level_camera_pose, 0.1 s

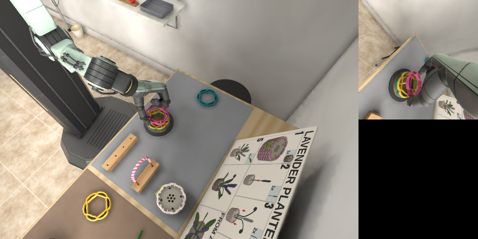R -94 627 402, 22 92 -32, 61 13 78, 54, tips 19 6 149, 19 105 150, 8 52 88, -13 49 78. Camera 700, -2 86 51, 100 2 0
R476657351522592468561513578054t500500500i500500500m500500500r500500500

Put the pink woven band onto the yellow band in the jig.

R476657351522592468561513578052t500501500i500499500
